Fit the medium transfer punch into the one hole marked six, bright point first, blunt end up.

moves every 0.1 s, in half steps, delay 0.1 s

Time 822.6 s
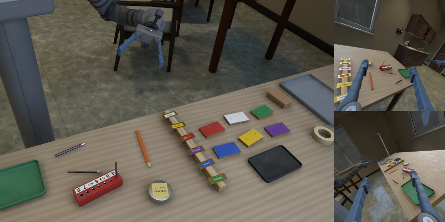C541 R370624374597507522519529406124e261628429 L495624454488507401402481510124e449639580

hold
L494506489503504496500
L486514469506508491500
L472528439511514484500
L461540412519522477488
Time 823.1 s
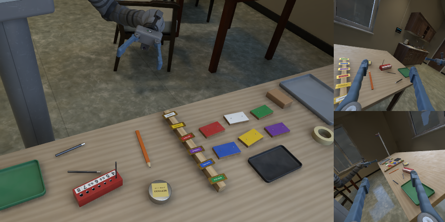C541 R370624374597507522519529406124e261628429 L494625452486509401402483512124e450639579

L452550394524528472500
L450554387527530469488
L448556387527532467500e610478412
L449558391528532465489
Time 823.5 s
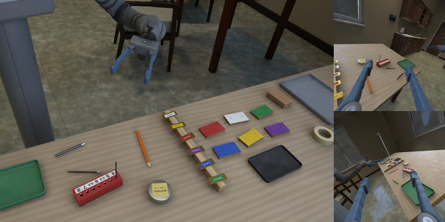C541 R370624374597507522519529406124e261628429 L486632436474522406403494525100e464636572

L452558396528532465500
L455556401528532465488
L458556406528532465500
L460554408528532465488
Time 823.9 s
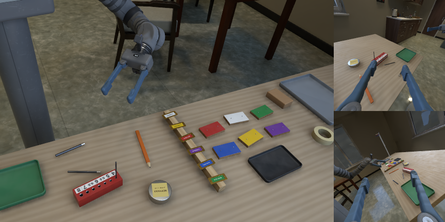C541 R370624374597507522519529406124e261628428 L479641420465540416409507541077e479633556

L461554412528532465500
L464552417528532465488
L465550421528532465500
L468550428528532465488
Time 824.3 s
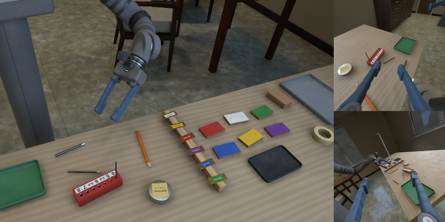C541 R370624374597507522519529406124e261628428 L473649406460558429420515558052e488629536

L471548433528532465500
L472548437528532465489e513460370
L475546442528532465500
L477546444528532465488
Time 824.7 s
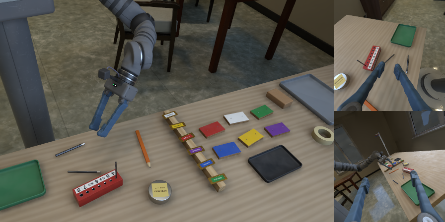C541 R370624374597507522519529406124e261628428 L468657396461574445434519573029e492623516

L480544449526532464500
L481544453526532464500
L484542460525532466500
L485542464527532467500
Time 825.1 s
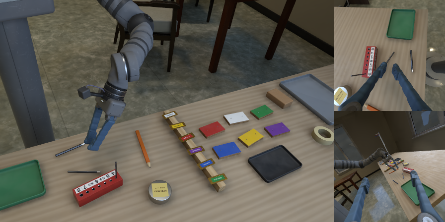C541 R370624374597507522519529406124e261628428 L465664388468587463452519586017e492616497

L488542469528532465500
L490540471528532465500
L493540476526532464500
L496538481526532464500
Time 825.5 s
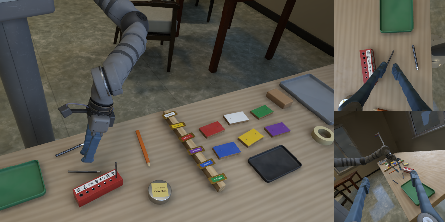C541 R370624374597507522519529406124e261628428 L462670383479596480470513595017e487608481

L497536485525532466500
L500534490525530466500
L502530492520524473500
L501526496
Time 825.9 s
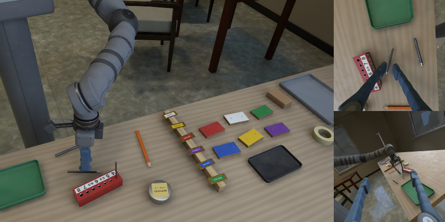C541 R370624374597507522519529406124e261628429 L462676381494600496488503599017e479601467

L500518498506508491500
L500512500
hold
hold
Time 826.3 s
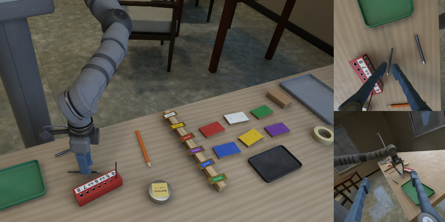C541 R370624374597507522519529406124e261628429 L462679380500600500493500600017e475600462

hold
L500502500500500500496
L498508500
L498516500
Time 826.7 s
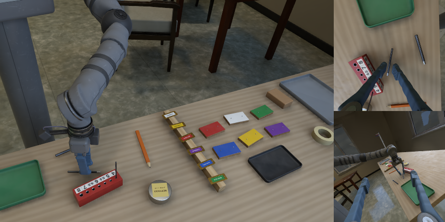C541 R370624374597507522519529406124e261628429 L462679380500600500493500600017e475600462

L498522500
L500526500
L500524500498498498500
L500520500
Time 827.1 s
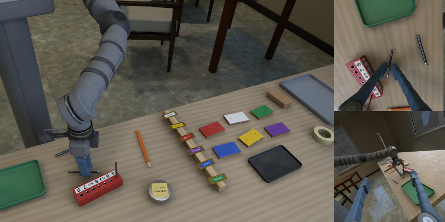C541 R370624374597507522519529406124e261628429 L462682380500600500493500600013e473601462

L500514500
L500510500500500500500
hold
L500508500500500500487
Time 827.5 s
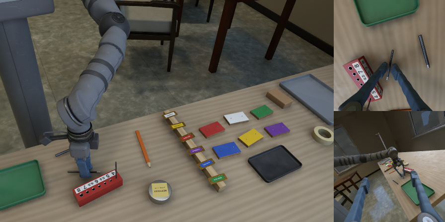C541 R370624374597507522519529406124e261628429 L462684380501600500492500600013e473602462

hold
L500510500500500500500
hold
hold
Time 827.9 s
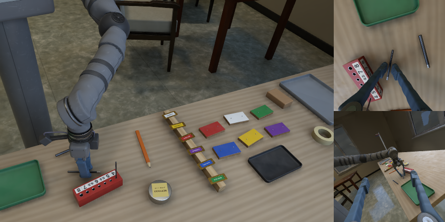C541 R370624374597507522519529406124e261628429 L462684380500600500492500600013e473602462

L500508500
hold
hold
hold
